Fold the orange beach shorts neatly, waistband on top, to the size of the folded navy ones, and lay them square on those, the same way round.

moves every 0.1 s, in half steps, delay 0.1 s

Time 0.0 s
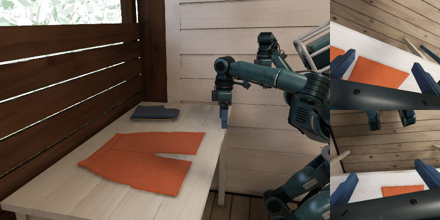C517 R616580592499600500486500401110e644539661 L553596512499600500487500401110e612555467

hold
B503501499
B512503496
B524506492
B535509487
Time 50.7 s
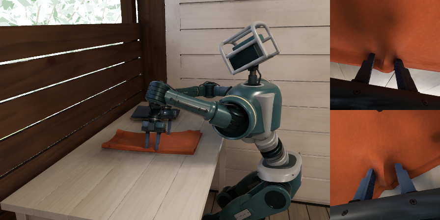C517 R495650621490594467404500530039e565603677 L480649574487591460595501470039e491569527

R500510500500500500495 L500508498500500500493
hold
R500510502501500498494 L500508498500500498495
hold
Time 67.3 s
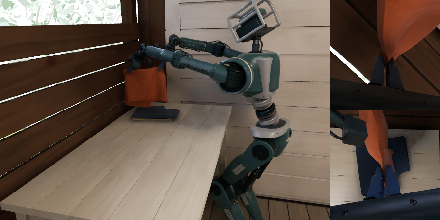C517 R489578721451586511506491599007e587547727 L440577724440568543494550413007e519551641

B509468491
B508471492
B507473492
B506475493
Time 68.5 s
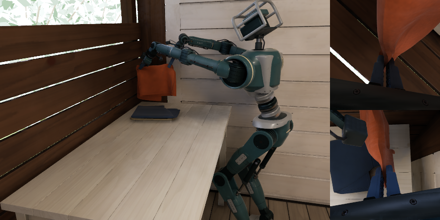C517 R505578754451586513511491599007e605547756 L456577759443568546490550414007e532551674

hold
hold
hold
hold
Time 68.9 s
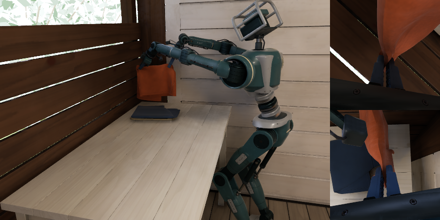C517 R505578754451586513511491599007e605547756 L456577759443568546490550414007e532551674

hold
hold
hold
hold
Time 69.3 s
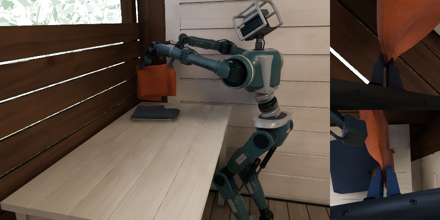C517 R505578754451586513511491599007e605547756 L456577759443568546490550414007e532551674

hold
hold
hold
hold
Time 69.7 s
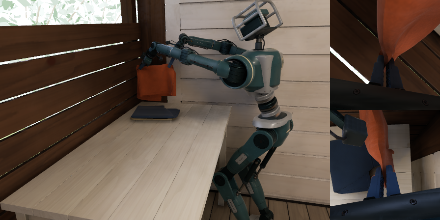C517 R505578754451586513511491599007e605547756 L456577759443568546490550414007e532551674

hold
hold
hold
hold
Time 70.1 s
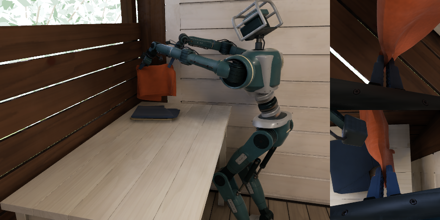C517 R505578754451586513511491599007e605547756 L456577759443568546490550414007e532551674

hold
hold
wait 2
R500504500502498500500 L500504498500498500500
R500510502504498499500 L500510498501498498500
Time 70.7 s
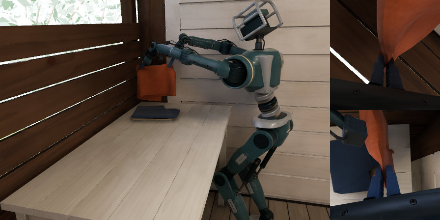C517 R505578754451586513511491599007e605547756 L456577759443568546490550414007e532551674

R502514501506498499500 L500514498
R502516501507500496500 L500516500500502498500
R502520500509500496500 L502520500500502498500
R502524500509500496500 L504524499501502498500
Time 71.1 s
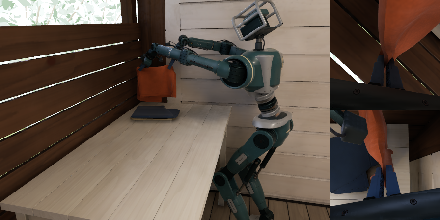C517 R505581754453586516510487599007e604548756 L456580759444569546491550414007e531552673

R504526499509502496500 L503526497503502495500
R505528497511502493500 L504528499505502495500
R505530497511502493500 L506530499505502497500
R506530499511502495500 L505530497503504497500
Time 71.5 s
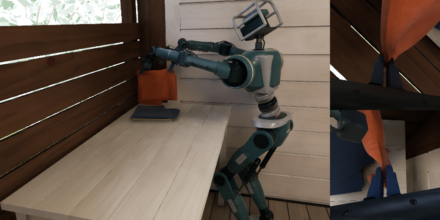C517 R506587754456587523510479597007e603549755 L457586758447570548492552415007e528554670

R505528497509502496500 L503530495
R503528497507502494500 L503528497500502498500
R503528495507502494500 L502528493
R502526491507500494500 L502526493500502498500
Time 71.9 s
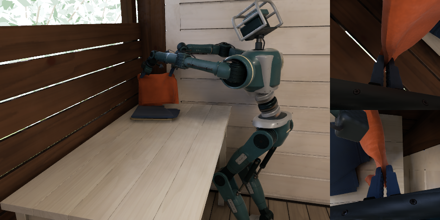C517 R507594753460587529510472596007e602551754 L458593758449570549491553416007e525556666

R500524490503500497500 L500526492
R500522492 L500524490500502498500
R499522488 L499522488
R498520484 L500520484501500498500
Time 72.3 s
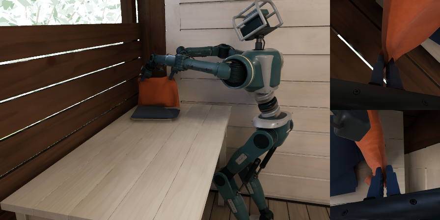C517 R507599751462587532509469595007e601553753 L458598756451571550491553415007e523558664

R499518480 L499518480501500498500
R499516478 L499514478500502498500
R496512476 L496512476500502498500
R495510472498500500500 L495510472500502498500
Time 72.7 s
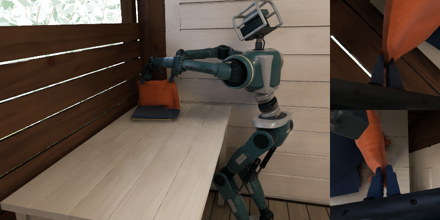C517 R507604747462587532509469595007e600555752 L458603752452572550492553416007e521559658

R494508468496500501500 L496508468500502498500
R494506467496500501500 L496506466
R496506466496500501500 L496506466500502498500
R495506464496500501500 L495506464
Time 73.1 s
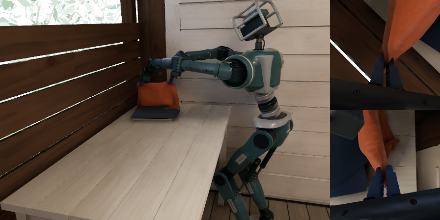C517 R505606740462587530509472595007e598556749 L456605745453573550492553416007e518559651

R493508465496500501500 L495506462
R493508465494500501500 L493508463500502498500
R495510462494500501500 L493510465
R495512464495500503500 L495512464
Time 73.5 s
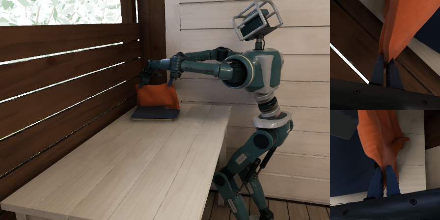C517 R504607733461588527510474596007e596557745 L455606738455573550491553415007e516559643

R494512468495500503500 L496512468501500498500
R496510474494500501500 L495512472501502496500
R497510478 L497512478
R498510482498500500500 L498508484500502498500
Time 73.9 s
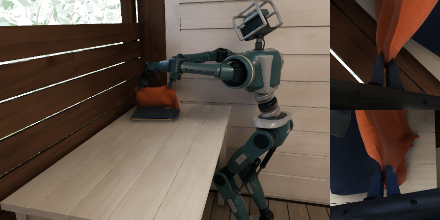C517 R503610725460589523510480597007e594559743 L454609730457574551492553416007e514560636

R498506490 L500504490
L499500496
hold
hold
